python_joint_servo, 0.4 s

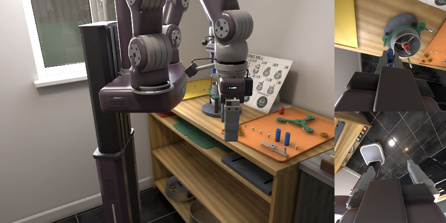R joints 43 -1 31 114 0 35 -43, 274 -389 300, 0 0 -100, 0 -100 0, 94. L joints 57 28 21 93 -1 40 -18, 276 529 247, -3 -3 -100, 62 -78 0, 19. Torso joints 872. Base. Camera 213 -991 572, -13 92 -36, 99 12 -5
right.servo_j([0.757, -0.010, 0.536, 1.997, 0.000, 0.620, -0.757])
right.gripper.move(0.094)
left.servo_j([0.999, 0.493, 0.364, 1.621, -0.020, 0.705, -0.314])
left.gripper.move(0.019)
torso.move(0.872)
base.move(0.000, 0.000, 0.000)

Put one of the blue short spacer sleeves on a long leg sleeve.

left.servo_j([1.039, 0.534, 0.361, 1.584, -0.023, 0.704, -0.352])
left.gripper.move(0.000)
